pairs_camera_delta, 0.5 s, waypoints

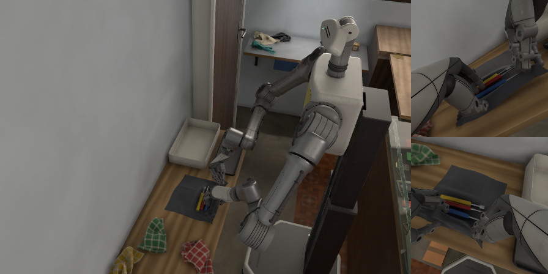R 75 216 1750, 24 96 16, -87 14 47, 0, tips 17 44 136, 26 52 135, 7 54 137, -11 52 132. L 40 296 1682, -25 62 75, 92 39 -2, 26, tips 15 -30 134, 25 -72 136, 6 -72 135, -11 -72 132. Base. Camera 1371, 1 -75 -66

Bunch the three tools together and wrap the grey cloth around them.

R: position x=+0 y=+0 z=+0 thumb thumb_x=+1 thumb_y=+11 thumb_z=-3 index index_x=-2 index_y=-5 index_z=-2 middle middle_x=-1 middle_y=-5 middle_z=-2 ring ring_x=+0 ring_y=+0 ring_z=+0 | L: position x=+10 y=+8 z=+2 rotation rx=-4.4 ry=+6.0 rz=-7.7 grip=+5 thumb thumb_x=+0 thumb_y=+3 thumb_z=+0 index index_x=+0 index_y=-2 index_z=+0 middle middle_x=+0 middle_y=-2 middle_z=+0 ring ring_x=+0 ring_y=-2 ring_z=+0 | base forward=+0 left=+0 turn_left=+0.0
